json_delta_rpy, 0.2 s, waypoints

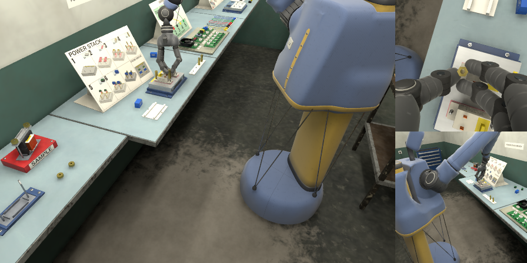R 739 -106 938, -3 40 -92, 97 -21 -12, 0, tips 0 -12 176, 15 14 178, -15 4 175. Base. Camera 753 1184 1579, -10 -77 -63, -99 11 3

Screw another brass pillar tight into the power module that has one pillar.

{"arm": {"position": {"x": 0.0, "y": 1.2, "z": -5.4}, "thumb": {"thumb_x": 0.0, "thumb_y": 7.9, "thumb_z": -3.2}, "index": {"index_x": 0.0, "index_y": -10.5, "index_z": -3.9}, "middle": {"middle_x": 0.0, "middle_y": -0.2, "middle_z": -0.7}}, "base": {"forward": 0.1, "left": 0.0, "turn_left": 0.0}}
